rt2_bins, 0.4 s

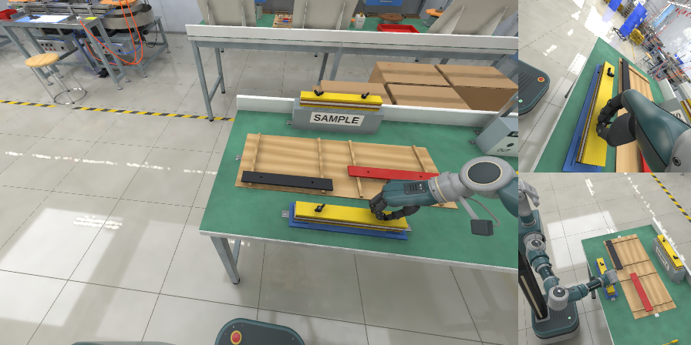R 443 -284 57, 1 1 -100, 17 98 1, 6, tips 16 35 123, 22 54 123, 6 60 125, -9 41 58, -21 40 52. Base. Camera 128 6 573, 62 10 -78, 16 -99 0

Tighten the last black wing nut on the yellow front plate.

0 128 129 127 127 129 26 255 127 129 128 128 128 129 128 127 128 127 128 127 128 129 127 128 128 128
